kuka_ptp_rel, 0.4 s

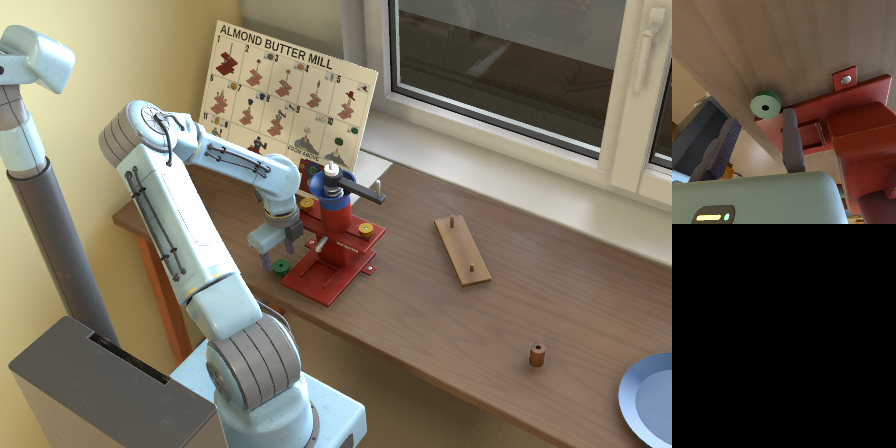R joints -70 60 -50 114 57 52 61, 441 265 47, 0 0 -100, 99 -17 0, 51. Torso joints 497. Camera -475 -620 1295, 56 46 -68, 58 -81 -7

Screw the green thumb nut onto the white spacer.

PTP_REL {A1 0.80, A2 2.60, A3 2.57, A4 0.02, A5 4.81, A6 -2.34, A7 -1.89}
